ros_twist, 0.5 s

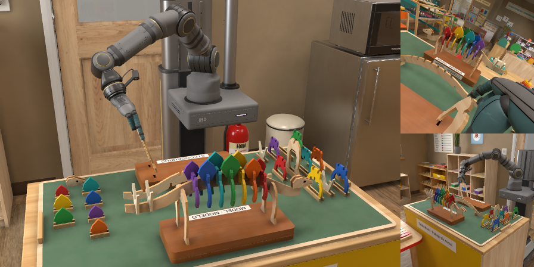R 443 -328 178, 1 35 -94, 100 -1 1, 52, tips 12 -4 104, 13 84 105, 5 37 54. Base. Camera 1583 -530 653, -87 30 -39, 32 95 0

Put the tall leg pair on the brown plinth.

twist: {linear: {x: -0.001, y: -0.007, z: -0.007}, angular: {x: 0.08, y: 0.00, z: 0.00}}
gripper: {position: 0.037}
thumb: {thumb_x: 0.000, thumb_y: 0.000, thumb_z: 0.000}
index: {index_x: 0.000, index_y: 0.000, index_z: 0.000}
middle: {middle_x: 0.000, middle_y: 0.000, middle_z: 0.000}
cmd_vel: {linear: {x: 0.000, y: 0.000}, angular: {z: 0.000}}
